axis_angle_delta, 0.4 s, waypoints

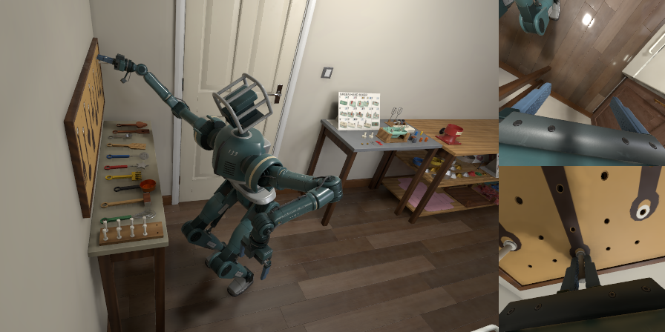R 389 -765 461, 90 -35 26, 36 93 1, 11. L 317 471 58, 0 0 -100, 0 100 0, 110. Base. Camera 908 922 961, -61 -58 -54, -75 65 15

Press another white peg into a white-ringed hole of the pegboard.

right position: -0.2 0.2 -0.1; rotation: 0.14 0.98 -0.10 0.8; gripper: 0.0
left position: 0.1 0.0 0.0; rotation: 0.31 0.93 -0.20 0.1
base: 0.0 0.0 0.0
